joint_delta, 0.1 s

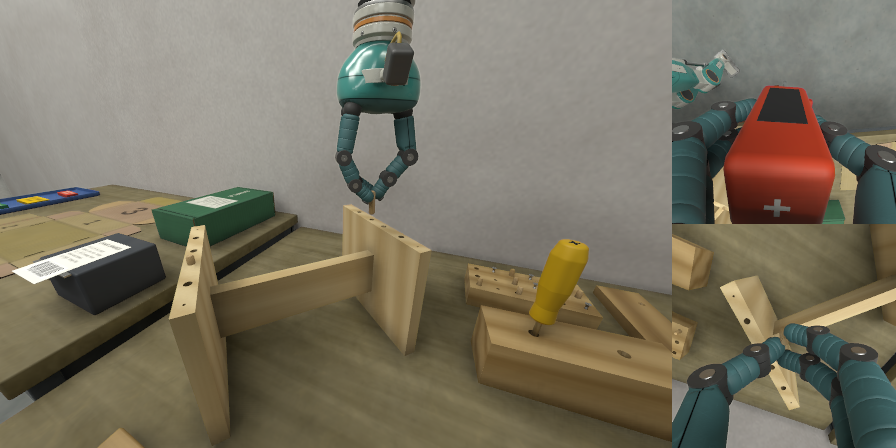R joints 93 36 -63 82 89 -99 -30, 495 -44 997, -3 1 -100, -10 100 1, 0, tips 0 -8 144, 12 8 147, -12 1 144. L joints 100 142 -74 119 -65 106 59, 167 527 1134, -2 1 -100, 54 84 -1, 35, tips 0 25 144, 12 -27 146, -12 -27 146. Torso joints 477. Base. Head 0 22. Camera 201 0 1068, 93 0 -38, 0 -100 0

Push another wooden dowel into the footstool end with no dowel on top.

R529427485450501511478500t500508497i500487494m500498499 L500500501499501501500485t500456473i500538484m500540481 B500500500
